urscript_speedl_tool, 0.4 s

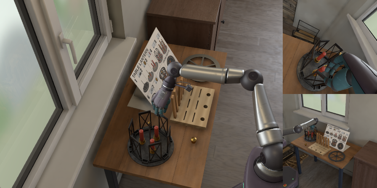R 30 1428 1070, -1 100 1, -63 0 -78, 13, tips 15 33 125, 24 60 126, 6 61 126, -10 40 66, -21 39 60. Base. Camera 1631, -4 77 64, 100 5 0

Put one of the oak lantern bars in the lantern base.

speedl(in_tool([0.069, -0.006, -0.041, 0.00, 0.00, 0.00]), a=5)
rq_move(202)
set_thumb([0.000, -0.010, 0.000])
set_index([0.000, 0.010, 0.000])
set_middle([0.000, 0.006, -0.001])
set_ring([0.000, 0.000, 0.000])
set_little([0.000, 0.000, 0.000])
set_base([0.000, 0.000, 0.000])
